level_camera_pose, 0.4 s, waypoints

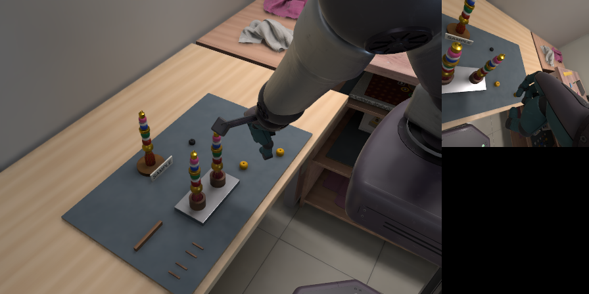R 83 573 608, 16 99 3, -27 2 96, 12, tips 17 27 106, 17 66 108, 6 43 74, -10 40 66, -22 39 59. Base. Camera 1512, 0 68 73, 100 1 0
R521643402516599503473502596012t500500500i500500500m500500500r500500500l500500500 B500500500

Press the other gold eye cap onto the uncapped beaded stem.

R523644401521598504481500598012r500501500l500500499 B500501500
